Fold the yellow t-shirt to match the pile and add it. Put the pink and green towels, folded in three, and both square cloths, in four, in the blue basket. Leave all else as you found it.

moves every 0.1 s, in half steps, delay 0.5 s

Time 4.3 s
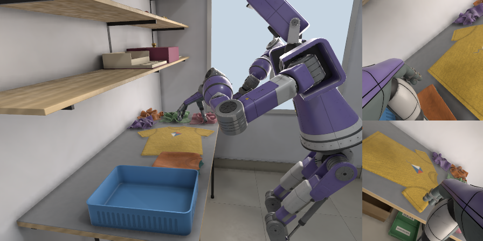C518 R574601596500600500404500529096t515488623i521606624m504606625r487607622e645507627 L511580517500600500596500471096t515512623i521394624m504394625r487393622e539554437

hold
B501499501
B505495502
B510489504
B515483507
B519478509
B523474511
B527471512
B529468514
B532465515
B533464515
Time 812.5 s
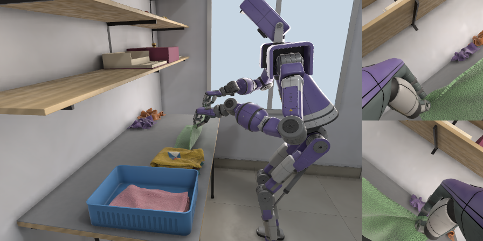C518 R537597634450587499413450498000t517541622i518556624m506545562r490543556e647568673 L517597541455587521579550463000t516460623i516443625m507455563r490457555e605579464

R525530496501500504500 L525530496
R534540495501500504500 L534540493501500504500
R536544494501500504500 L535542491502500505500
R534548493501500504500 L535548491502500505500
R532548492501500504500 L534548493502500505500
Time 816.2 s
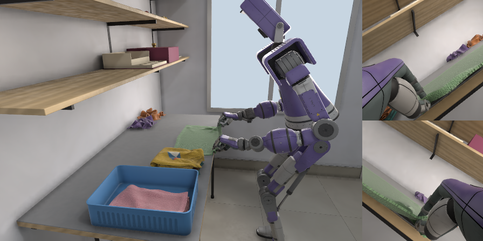C518 R561632629431572499428431498000t517541622i518556624m506545562r490543556e680587622 L542632536437572529566569470000t516460623i516443625m507455563r490457555e651587490

R505504498t499498500i499499499m500499507r500499505 L504502499m499501509r500500507
R505504498t500489502i499507501r500497509 L504502499t499511501i499491500r500501505
R504504499t499491502i498506501m500499509 L504504499t499505501i499496500r500501504
R504504499t499487502i498511501r500499505 L504504499t500508500i499492500
R505502498t499496500i499504500m500499504 L505502498t500502500i499497500
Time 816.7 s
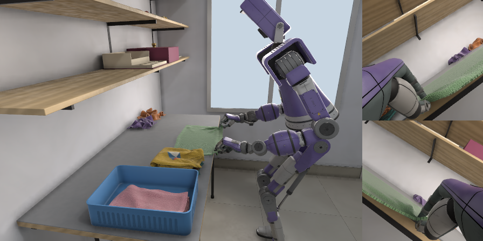C518 R563634628428569498431428499000t516541622i516556625m506545563r490543556e680588615 L544634536435570531563572471000t516462623i516442625m507456568r490458560e654587493

R511500498t500494500i500506500m500500502 L510502497t501504500i500495500
R516498497501500498500t500499500i500501500 L517500495t500502500i500498500
R521498495t500495500i500504500 L523498495499500497500t500503500i500496500
R525500494499500497500t500498500i500502500 L525498494t500503500
R525500494499500497500t500496500i500504500 L525500494t500503500i500497500
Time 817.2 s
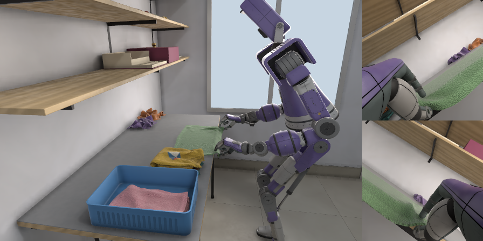C518 R565635628428569498431428499012t515528624i515566625m507543574r490540566e680588614 L545635536435570531563572471013t515473624i515434625m506456574r490459566e654587494

R523498495i500502500 L523500495499500497500t500503500i500498500
R518498498501500498500i500503500 L518498498
R511498498501500496500t501498500 L511496498499500497500i500498500
R502490501501500492500 L503490499496500492500t500501500
R494478500500500487500i500501500 L493478502494500487500t500501500
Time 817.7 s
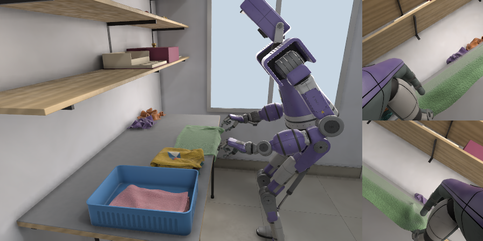C518 R571635627429571498429429499017t514524624i515570625m507543575r490540566e685585612 L551634534436570530564571471019t515477624i515429625m506456574r490459566e659584494

R489464502500500483500t500499500 L489464502495500485500
R486452503500500483500t500499500i500501500 L486454503495500485500t500501500
R482446502499500485500 L483448505492500487500
R482446502499500485500t500498500i500501500 L482444504492500487500t500501500i499499500
R484454503502500484500t500499500 L485452505493500485500e442482430
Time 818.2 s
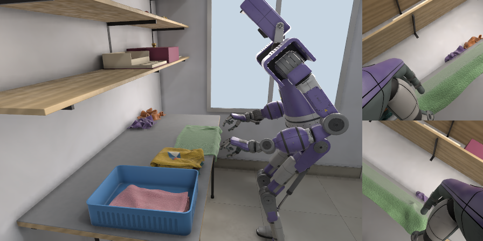C518 R573632626434575499425434499022t515521624i515573625m507543575r490540566e688582617 L553632534440575528568566469022t515479624i515427625m506457574r490459566e660581489

R489462502502500484500 L488462504495500485500i500499500e439482438
R495480502 L493480502496500492500e463490466
Le489498490
R500500500
R500500500500498500500 L501500498500500500500
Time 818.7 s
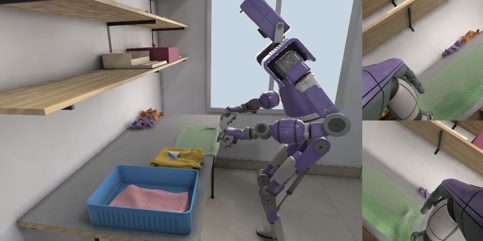C518 R569619627446584499416446499024t515520624i515574625m507543575r490540566e685572649 L549619535451584523577554465023t515480624i515426625m506457574r490459566e650577471

hold
hold
R500500500 L500500500 B501500500
B510501500
B525504500
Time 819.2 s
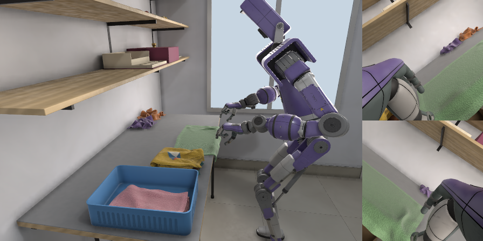C518 R569617627449586499414449498024t515520624i515574625m507543575r490540566e682570655 L549617535454586522578551464024t515480624i515426625m506457574r490459566e645575466

B540506499
B548507499
B549507499
B541506500
B526503500
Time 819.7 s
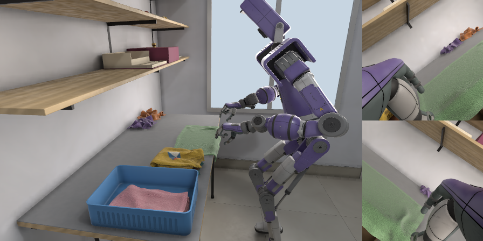C518 R565617628449586499414449498024t515520624i515574625m507543575r490540566e677569656 L545616535454586522578551464024t515480624i515426625m506457574r490459566e641575467

hold
hold
hold
hold
hold
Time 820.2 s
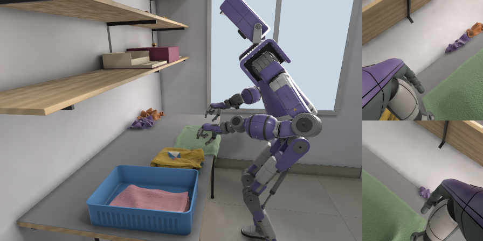C518 R541617630450587499413450498024t515520624i515574625m507543575r490540566e655569657 L521617537455587522579550464024t515480624i515426625m506457574r490459566e618575468

hold
hold
R490498505501488496500 L504496518497512497500
R477496511503476491500 L505494538492524493500
R469494516505472487500 L508494550491528490500
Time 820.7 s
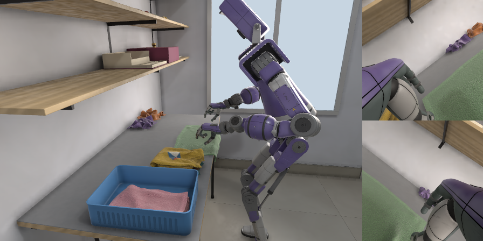C518 R542617630450586499414450498024t515520624i515574625m507543575r490540566e655569657 L522617537454586522578550464024t515480624i515426625m506457574r490459566e619575468

R469492516505470487500 L510494555491530490500
R468490518505470487500 L513492558491530488500
R466490518505472487500 L513492560491528488500
R468492518504474489500 L511492557493526491500
R473494516501478490500 L512492551494522494500
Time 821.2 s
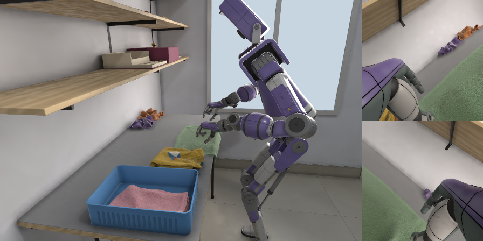C518 R539616631455589494412454485024t515520624i515574625m507543575r490540566e645562671 L524616544461589523575545451024t515480624i515426625m506457574r490459566e607574462

R474492514501480492500 L513494547494522494500
R477494511503482492500 L510496542496518494500
R480496510503484492500 L508496537496516494500
R482496508502486494500e463476508 L508496537496516494500
R482496508502486494500e464476506 L508496537496516494500
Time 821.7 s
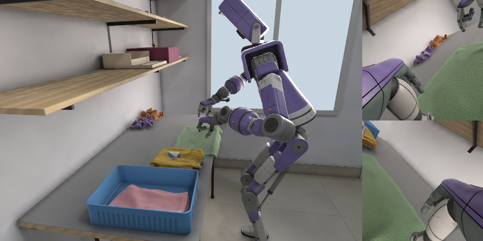C518 R531615635467594488414465462024t515520624i515574625m507543575r490540566e624546686 L527614559474594524564535431024t515480624i515426625m506457574r490459566e586575462

R483498505501484492500e460476505 L509498535496514494500
R482496508503484492500e463476504 L509498535496516494500
R485498507503484492500e468484501 L509498535496516494500
R482498504504482495500 L512498545495518496500
R478500503504480495500 L516500557494520498500
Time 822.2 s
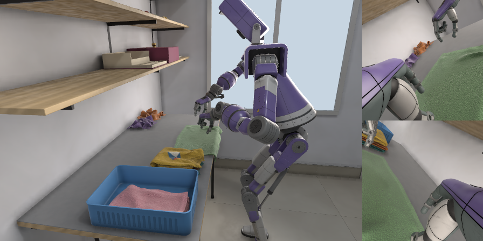C518 R526614638475596486419471449024t515520624i515574625m507543575r490540566e613538689 L530614569482596523554529421024t515480624i515426625m506457574r490459566e575579467

R475502504506480496500 L521504567492522497500
R475504504506480494500 L524506570492522497500
R476506502508480494500 L527506573492522497500
R474506501508480496500 L529508574492522499500
R474508501506480496500 L530510577492524499500
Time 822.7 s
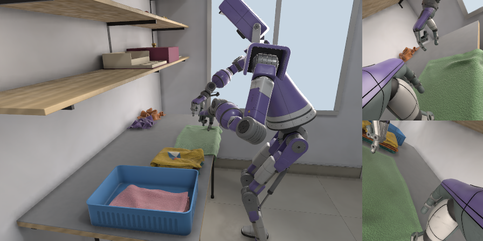C518 R521613640483597486426477436024t515520624i515574625m507543575r490540566e604536689 L534613580489597520541523412024t515480624i515426625m506457574r490459566e565583477

R477510500506480496500 L530512577492522499500
R477512500508478494500 L530512577492522497500
R477512500508480494500 L529512572492524497500
R479510499508480496500 L529512568492524499500
R482510498508480496500 L528510563492522499500
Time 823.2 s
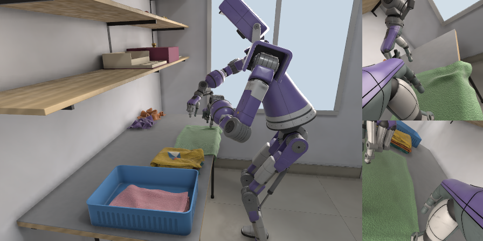C518 R515615641489599489439485422024t515520624i515574625m507543575r490540566e595539687 L541616600494599514522515404024t515480624i515426625m506457574r490459566e557589497

R484510498508480496500 L525510560494522498500e478488567
R484510498506480494500 L522510552494522498500
R485508499506480494500 L519508547492522499500
R487506500508480496500e464496483 L516506540492522499500
R492504499505484498500 L511504527494518498500
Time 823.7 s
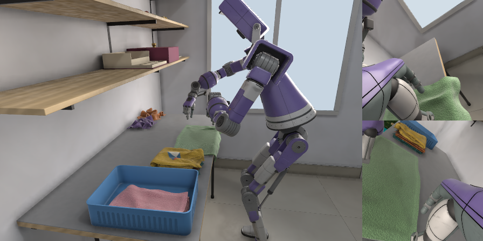C518 R509618640495600494455493411024t515520624i515574625m507543575r490540566e585543683 L549619618498600507501507400024t515480624i515426625m506457574r490459566e551589519

hold
hold
hold
L500500500
R501504503 L499504502
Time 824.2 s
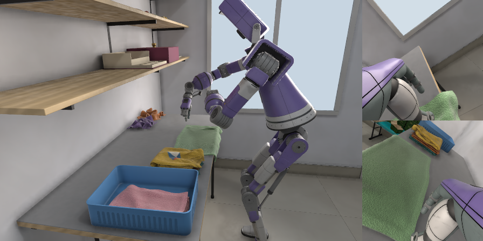C518 R506620640500600499471499404024t515520624i515574625m507543575r490540566e576544678 L553621630500600500482500402024t515480624i515426625m506457574r490459566e547584533

R506522506497498501500 L503518503496500501500
R512538513493496502500 L505534504493502502500
R514546514491496501500 L506542506490502503500
R509542510493496502500 L504540506492502504500
R505534504 L503530503
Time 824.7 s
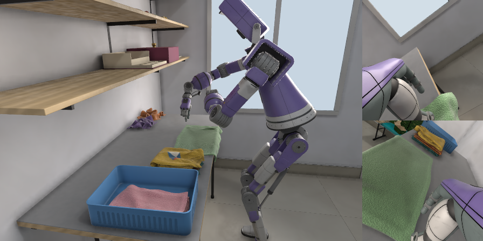C518 R506620640500600500471500404024t515520624i515574625m507543575r490540566e576544678 L553621630500600500481500402024t515480624i515426625m506457574r490459566e547584534

R501522503499500502500 L501520498
R500514500 L501514498
R500510500 L500512500
hold
Rt500502500i500498500 L498504499498500499500t500498500i499502500
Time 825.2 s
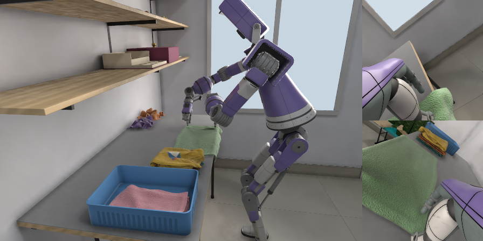C518 R508631643499600494474494404024t515520624i515574625m507543575r490540566e576551676 L554631631498600494480494402024t515480624i515426625m506457574r490459566e549585537

R501504498t500505499i500495499m500500499 L499504497t501494500i500504500r500500499
Rt500511498i501489498m500500497r500500497 L498504495t501487498i501512498m500500497r500500497
R499504496t501518496i502484496 L498504493t502480495i502519495
R498502493t501519496i502483496m500500497r500500497 L496502492t501481495i502519495m500500497r500500497
Rt501514496i501486496m500500497r500500497 L498500495t501486496i501513497m500500497r500500497
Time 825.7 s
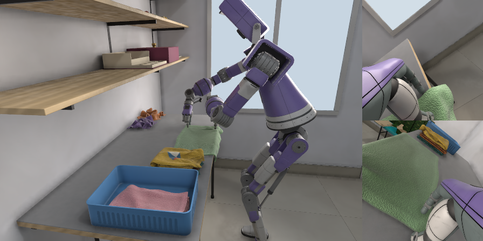C518 R508632643498600494474494404024t515520624i515574625m507543575r490540566e576552675 L555632631499600494480494402024t515480624i515427625m506457574r490459566e550585537

R499500497t501510498i501491498m500500497 L499500496m500500497
R499502496t501509498i501492498m500500497r500500497 L499500496t501490497i501509498m500500497r500500497
Rt501510498i502491498m500500497r500501497 L498500495t502489497i502511497m500500497r500500497
R499502496t501511497i502490497m500500497 L498500495t502488497m500500497
R498502495t501512496i502489496m500500497r500501497 L499502496t502487496i502512496m500500497r500499497
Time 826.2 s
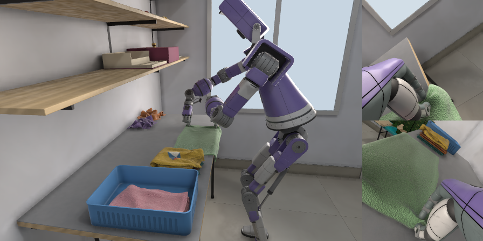C518 R508633642498600494474494404000t516537621i517556622m507543570r490541562e576552675 L554633630499600493480493402000t516463621i516442622m506457570r490459562e549585536

R498502493t501513496i501488496m500500497 L499502496t502487496i502512496m500499498
R498502493r500501498 L498502495t502487495i502513495m500499498
R500502494m500501498 L498502495t502486495r500499499
R500504494t501515495i502487495r500501499 L498502495i501514495m500499499
R499504496 Lr500499499
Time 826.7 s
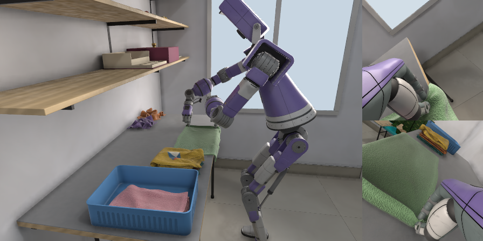C518 R508633641498600494474494404000t516538622i518555623m507544566r490542558e576552675 L554633628499600493480493402000t515462622i517443623m506457565r490459558e549586535

hold
Rt501516495 Lt503486495
Li503514495
Ri502486494
Rt502516494 Lt503485495
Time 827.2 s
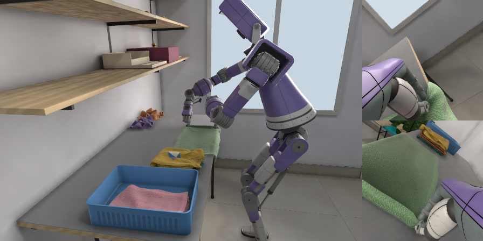C518 R508632640498600494474494404000t516537623i517554623m507545563r490543556e576552675 L554633627499600493480493402000t514461622i516444624m506455563r490457556e549586534

Li501515494
Li501515494
Lt502484494
hold
Li503516494
R499502497 L501502498
R499498496 L499496497
R498490493498500499500 L499488496
R498484493 L498482493t502483494i502516493
R496478492498498499500i503485494 L500478494
R497476490e498484506 L500476494
R497476490e499482508 L498476493
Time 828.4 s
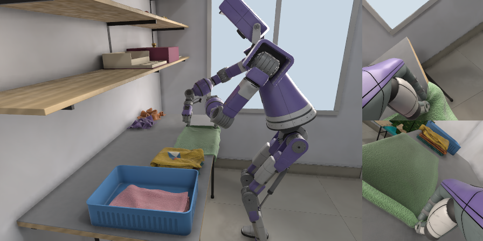C518 R508632640498600494474494404000t515538623i516555624m507545563r490543555e576552675 L554632627498600493480493402000t515461623i517444624m506455563r490457556e549586533

R498474489t501517494e502484507 L497472490t503483493
R497470486497500501500e502486505 L498470489498502499500
R495466483 L497468484
R496470482i502484493 L496470482
R495470477 L497468480
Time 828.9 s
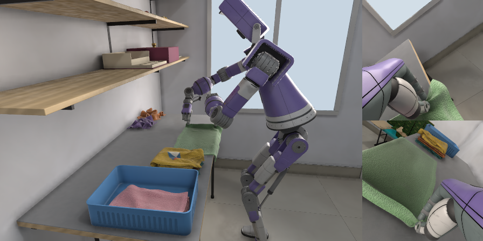C518 R507627637499600493475493403000t516538623i517555624m507545563r490543555e576549676 L553627625498600493480493402000t514461623i516444624m506455563r490457556e547585532

R494470475 L495470477
R493470472498500499500 L494472475497500501500
R494474468t500517493 L493474472
R492476463497500501500 L492476468
R491478459 L492478463498500499500
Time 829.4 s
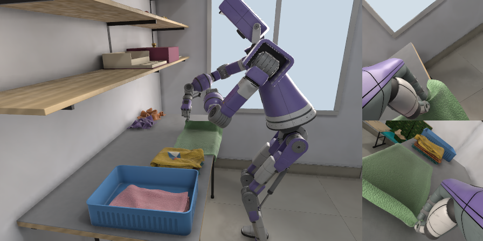C518 R506619633498600492475492404000t517538624i518555624m507545563r490543555e576545678 L552619622499600493479493402000t514461623i516444624m506455563r490457556e544583529

R491484459 L493484461
R492488457e480492491 L493488461498500499500
R490494456497500501500e479496488 L493496461497500501500
R490500456e479502486 L491500461
R491504454497500501500e478506484 L491504461498500499500
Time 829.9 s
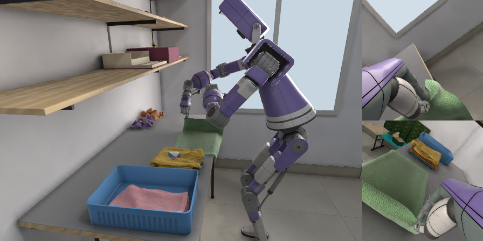C518 R505612624498600491475491404000t517539624i519555624m507545563r490543555e573543677 L551612614498600492479491403000t514461623i516444624m506455563r490457556e541581523

R490504456 L491506461496500499500
R490504458497500501500 L493506461
R491508461 L492508463
R493512461 L493512466497500501500
R494516464 L494516468
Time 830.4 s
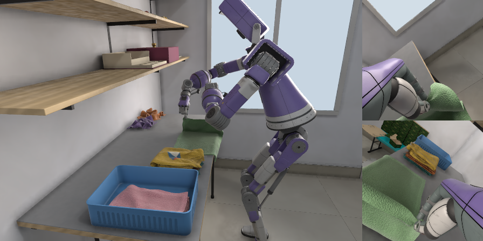C518 R502610613498599490475489404000t517539624i519555624m507545563r490543555e568543674 L549610603498599490480490403000t514461623i516444624m506455563r490457556e540581513

R493522466497500501500 L494522468
R494526470 L493524472498500499500
R495528473 L494526475
R494526475 L495528477
R495526479498500499500e488512481 L497528480
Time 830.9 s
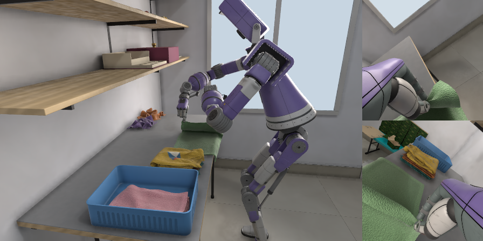C518 R500612602497599488475488404000t517539623i519555624m507545563r490543555e563545669 L547612593497599488480488403000t514461623i516444624m506455563r490457556e541580504

R496526482 L495528483
R497526484 L498528487
R497528486 L498526487497500501500
R498524489 L498522489
R499516491 L498518493t503483494
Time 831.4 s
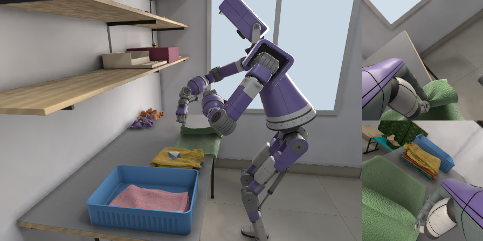C518 R498619594497599487475487404000t517539623i519555624m507545563r490543555e560550663 L545619586498599487479487403000t514461623i516444624m506455563r490457556e544580496

R499510496t500511496i500489496m500500503r500499503 L499510496t502489496i502511496m500500502r500501503
R499504497t498500499i498500499m499499506r500497506 Lt501500499i500501499m500501508r500503506
Rt498491501i497509501m500497508r500498506 Lt501509501i499492501m500500507r500503507
Rt499490501i497510501m500499508r500499506 L500500500t501510501i499490501m500501505r500502507
Rt499491501i498509501r500500505 Lt501510501i499491501m500500502r500500505
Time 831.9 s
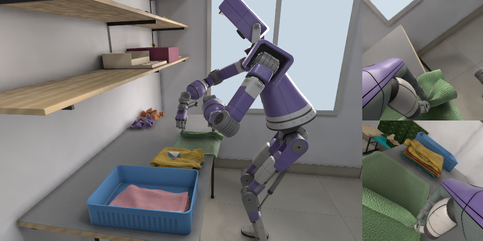C518 R498626590497599486475486404000t517539623i519555624m507545563r490543555e558554659 L544626583497599486480486403000t514461623i516444624m506455563r490457556e546581493

Rt500496500i499503500m500501503r500500504 Lt500504500i499496500m500500502
Rt500499500 Li499500500m500500502
Rt500498500i500502500 Lt500502500i500498500m500500502
R501498498t500495500i500505500 Lt500504500i500496500m500500502
Rt500496500 Li500496500m500500502
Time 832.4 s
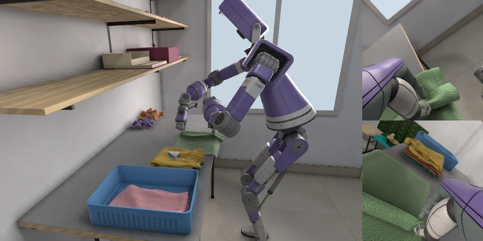C518 R497626590497599486475486404007t515530624i515564625m507542572r490540563e558554659 L544626582497599486480486403008t515469624i515437625m506456570r490461564e547581493

R500500500
Rt500497500i500502500 Lt500503500i500497500
Rt500494500i500505500 Lt500506500i500494500
L499500497
hold
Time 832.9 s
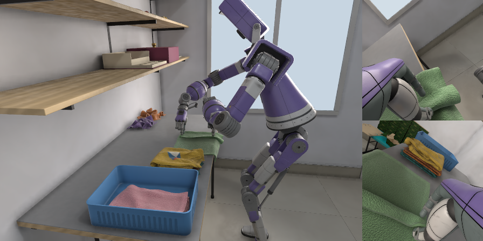C518 R497626590497599486475486404015t515525624i515568625m507543574r490540566e558554659 L544626582497599486480486403015t515474624i515432625m506456573r490460566e547581493

hold
hold
Rt500497500i500503500 Lt500503500i500497500
R499500497t500495500i500505500 Lt500505500i500495500
Ri500505500
